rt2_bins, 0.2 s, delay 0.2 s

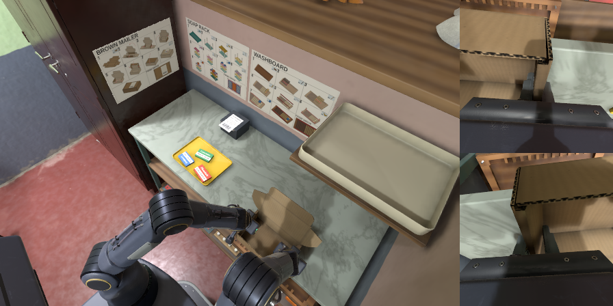R 543 -187 828, 45 2 -89, 0 100 2, 22. L 541 17 821, 44 0 -90, 0 100 0, 9. Base. Camera 180 -200 1845, 44 41 -80, 69 -73 0

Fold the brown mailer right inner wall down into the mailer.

0 128 127 126 128 128 128 233 128 128 128 128 128 128 254 128 128 128
